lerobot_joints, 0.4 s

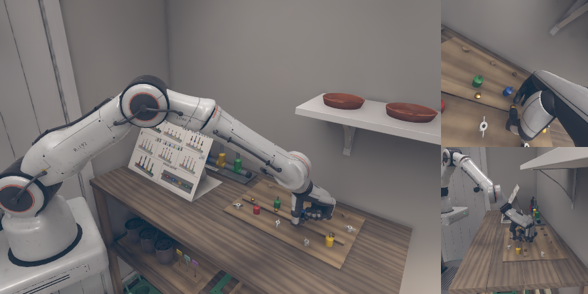R joints 28 49 74 31 33 -68, 776 -279 21, 0 0 -100, 100 4 0, 4, tips 25 48 155, 25 85 157, 9 62 105, -14 57 94, -30 55 84. Torso joints 488. Base. Camera 110 -727 639, 52 74 -41, 82 -57 2
{"j1.pos": 27.6, "j2.pos": 49.4, "j3.pos": 74.4, "j4.pos": 30.5, "j5.pos": 33.1, "j6.pos": -68.5, "grip.pos": 3, "thumb_x.pos": 24.7, "thumb_y.pos": 48.2, "thumb_z.pos": 154.5, "index_x.pos": 25.3, "index_y.pos": 84.8, "index_z.pos": 156.6, "middle_x.pos": 8.8, "middle_y.pos": 61.8, "middle_z.pos": 105.5, "ring_x.pos": -13.9, "ring_y.pos": 57.1, "ring_z.pos": 94.1, "little_x.pos": -30.4, "little_y.pos": 55.4, "little_z.pos": 84.4, "t1.pos": 487.7, "forward.pos": 0.0, "left.pos": 0.0, "turn_left.pos": 0.0}

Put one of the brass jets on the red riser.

{"j1.pos": 27.8, "j2.pos": 49.8, "j3.pos": 74.3, "j4.pos": 31.7, "j5.pos": 33.2, "j6.pos": -69.5, "grip.pos": 3, "thumb_x.pos": 24.5, "thumb_y.pos": 48.4, "thumb_z.pos": 154.1, "index_x.pos": 26.3, "index_y.pos": 84.8, "index_z.pos": 156.7, "middle_x.pos": 8.7, "middle_y.pos": 61.9, "middle_z.pos": 105.9, "ring_x.pos": -13.4, "ring_y.pos": 57.3, "ring_z.pos": 93.7, "little_x.pos": -30.1, "little_y.pos": 55.4, "little_z.pos": 84.2, "t1.pos": 487.7, "forward.pos": -0.1, "left.pos": -0.1, "turn_left.pos": 0.0}
